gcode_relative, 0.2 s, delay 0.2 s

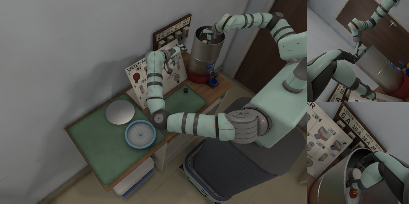R 520 -173 1117, -1 0 -100, 99 -12 -1, 32, tips 13 18 104, 18 62 105, 3 63 106. L 508 60 1155, 2 -57 -82, -3 82 -57, 81, tips 13 11 103, 18 -89 104, 4 -89 105. Base. Camera 31 680 1870, 41 -37 -83, -67 -75 0

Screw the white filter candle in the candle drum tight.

T1 G91 G1 X0.2 Y-1.1 Z-0.1 A-0.1 B-0.2 C0.2 S33.5
T2 G91 G1 X0.3 Y-0.3 Z-0.1
